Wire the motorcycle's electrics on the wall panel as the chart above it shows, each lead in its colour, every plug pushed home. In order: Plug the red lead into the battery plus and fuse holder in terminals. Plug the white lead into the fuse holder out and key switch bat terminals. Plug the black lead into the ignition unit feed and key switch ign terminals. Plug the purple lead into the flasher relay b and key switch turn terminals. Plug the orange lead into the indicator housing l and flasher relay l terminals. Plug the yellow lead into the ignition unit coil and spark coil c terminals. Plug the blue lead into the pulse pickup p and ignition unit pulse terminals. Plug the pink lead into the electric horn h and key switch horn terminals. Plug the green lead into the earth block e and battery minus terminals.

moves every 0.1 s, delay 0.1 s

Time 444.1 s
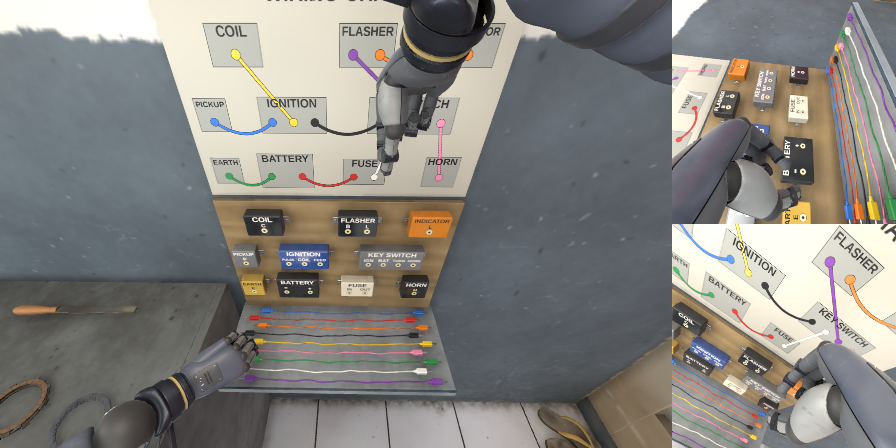C539 R514537333493600497501503600010t515529625i515564626m506543574r490540566l478539559e593515296 L450642323503562578409534476009t515470625i515436626m506456574r490459566l479461560e377602220 E500539

R489526507490509520500e511522505
R487529507488512523500e512525504
R486531507486514525500e513529504
R486533506482517528500e515534503
R486534506479520530500e516537501
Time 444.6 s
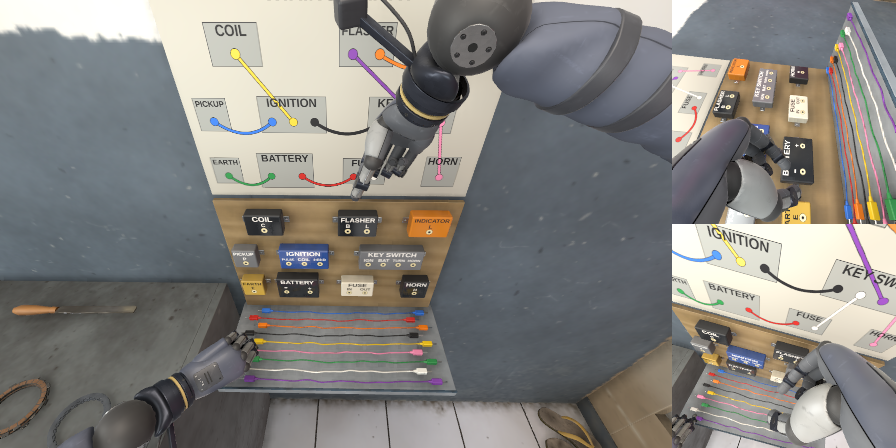C539 R506551336455588483514526595010t515529625i515564626m506543574r490540566l478539559e598527299 L450642323503562578409534476009t515470625i515436626m506456574r490459566l479461560e377602220 E500539

R488535505475522531500e518541498
R490535505472524532500e518543495
R493534505469527532500e519543491
R497535505466529532500e519542487 Le500500499
R502536505462530532500
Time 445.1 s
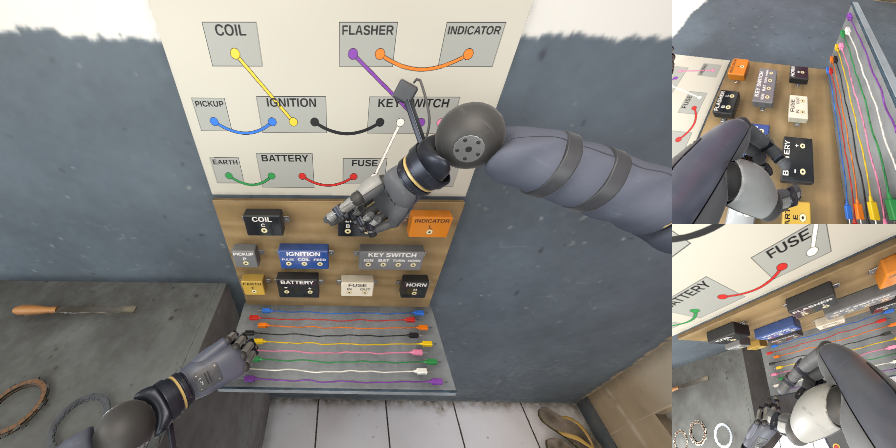C539 R498567338409538482520576562010t515529625i515564626m506543574r490540566l478539559e607549298 L450642323503562578409534476009t515470625i515436626m506456574r490459566l479461560e377602220 E500539

R507538504459531531500
R512539503457532531500
R516540502456532530500
R521542501455532529500
R525544498455532528500e517527467
